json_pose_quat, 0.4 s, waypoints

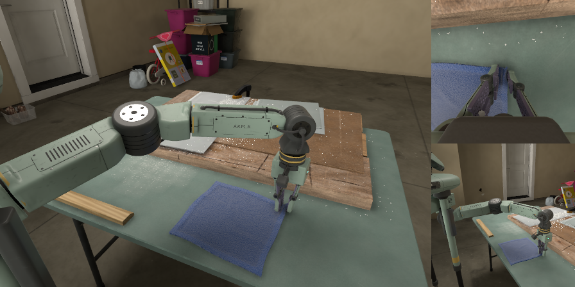R 309 -673 21, 0 0 -100, -72 -69 0, 17. Camera -176 -326 531, 83 -26 -49, -30 -95 -1
{"arm": {"position": [0.309, -0.673, 0.021], "rotation": [0.000, 0.919, -0.394, 0.002], "gripper": 0.017}}

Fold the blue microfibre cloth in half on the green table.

{"arm": {"position": [0.313, -0.669, 0.016], "rotation": [0.000, 0.919, -0.394, -0.002], "gripper": 0.005}}
